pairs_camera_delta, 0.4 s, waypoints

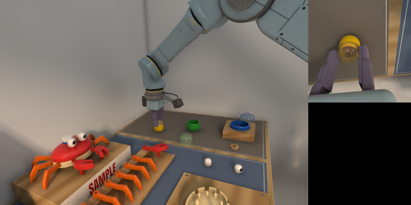R 8 69 685, 6 95 30, -46 29 -84, 33. Camera 303, -6 -95 -29

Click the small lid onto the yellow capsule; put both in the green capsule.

position x=+1 y=+14 z=+4 rotation rx=-1.4 ry=+0.1 rz=+0.0 grip=-10
